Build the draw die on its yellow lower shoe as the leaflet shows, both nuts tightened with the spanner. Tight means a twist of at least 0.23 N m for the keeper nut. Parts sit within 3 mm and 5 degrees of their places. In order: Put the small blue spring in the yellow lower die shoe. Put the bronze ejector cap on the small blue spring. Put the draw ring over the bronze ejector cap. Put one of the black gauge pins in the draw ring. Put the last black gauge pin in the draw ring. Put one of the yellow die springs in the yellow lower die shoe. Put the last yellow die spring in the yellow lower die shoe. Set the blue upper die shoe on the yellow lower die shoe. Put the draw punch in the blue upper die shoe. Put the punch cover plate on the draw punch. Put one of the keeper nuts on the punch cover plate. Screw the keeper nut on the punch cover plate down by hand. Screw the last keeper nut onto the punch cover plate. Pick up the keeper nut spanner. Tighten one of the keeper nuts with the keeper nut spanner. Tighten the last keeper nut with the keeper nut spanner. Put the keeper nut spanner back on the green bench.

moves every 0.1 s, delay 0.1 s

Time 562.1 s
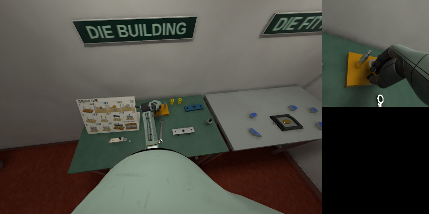C553 R488690386502600506540494592014t519540649i530573650m508575651r486548579e495663273 E494552

R478480462500495500500t500494500i500505500
R473488458499495499500
R471493457499495499500
R469497458499495500500
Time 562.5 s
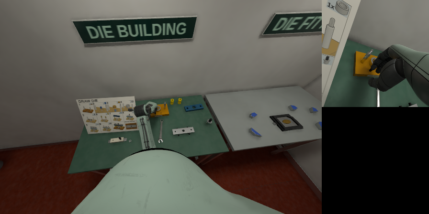C552 R478682370502600506533493594027t519533649i530579650m508579650r486548579e495666262 E494552

R467500459499494501500
R464501461499494500500
R463504462498494500500
R461506464499494500500
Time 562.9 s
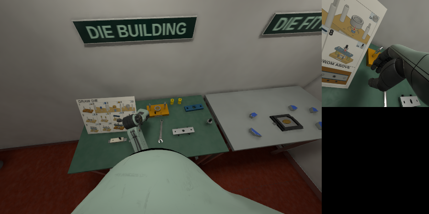C552 R465682354502600507526493596027t519533649i530579650m508579650r486548579e496667253 E494552

R460507467499494501500
R458508469499494501500
R456510471499493500500
R455513474499493500500
